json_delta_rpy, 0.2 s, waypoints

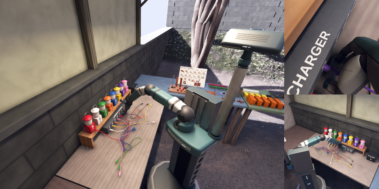R 225 -681 782, 60 -3 -80, -67 -56 -48, 0, tips 16 37 105, 18 58 109, 7 45 62. Base. Camera 709 447 1752, -47 -72 -51, -84 54 2

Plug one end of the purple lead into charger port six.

{"arm": {"position": {"x": 6.6, "y": -4.2, "z": 1.9}, "rotation": {"roll": -0.5, "pitch": 0.2, "yaw": 0.7}, "thumb": {"thumb_x": 1.0, "thumb_y": 3.0, "thumb_z": -1.5}, "index": {"index_x": 1.0, "index_y": -4.0, "index_z": -2.0}, "middle": {"middle_x": 0.0, "middle_y": -0.7, "middle_z": 0.6}}, "base": {"forward": 0.1, "left": 0.0, "turn_left": 0.0}}
